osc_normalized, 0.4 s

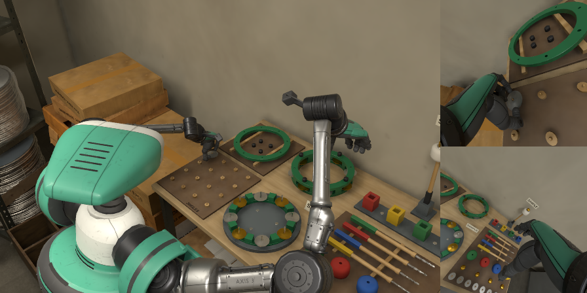R 535 -307 417, 0 0 -100, 100 0 0, 96, tips 15 -12 123, 21 106 124, 4 106 125, -13 107 122, -28 104 102. L 661 329 12, 0 1 -100, -94 -33 -1, 23, tips 17 -20 106, 17 -73 107, 6 -43 69, -10 -41 61, -21 -40 55. Base. Camera -223 -769 1107, 52 61 -60, 73 -68 -6

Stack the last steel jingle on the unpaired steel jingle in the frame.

[0.000, 0.000, 0.000, 0.000, 0.000, 0.000, -1.00, 0.000, 0.000, 0.000, 0.000, 0.000, 0.000, 0.000, 0.000, 0.000, 0.000, 0.000, 0.000, 0.000, 0.000, 0.000, -0.015, -0.090, 0.240, 0.000, 0.000, 0.000, 0.58, 0.000, 0.000, 0.000, 0.004, 0.010, 0.004, 0.000, 0.000, 0.000, 0.000, 0.000, 0.000, 0.000, 0.000, 0.000, 0.000, 0.000, 0.000]
